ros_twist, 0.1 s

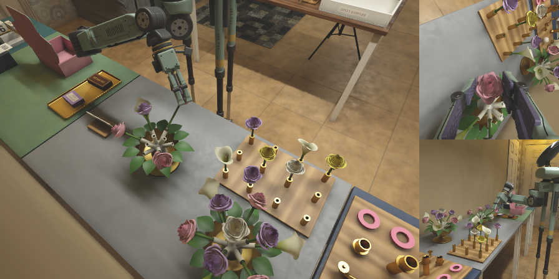R 574 154 192, 39 47 -79, 63 49 60, 45. Base. Camera 1110 440 737, -58 -21 -79, -31 95 -3

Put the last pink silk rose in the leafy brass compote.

twist: {linear: {x: 0.037, y: -0.014, z: -0.029}, angular: {x: 0.00, y: 0.00, z: 0.00}}
gripper: {position: 0.043}
cmd_vel: {linear: {x: 0.000, y: 0.000}, angular: {z: 0.00}}
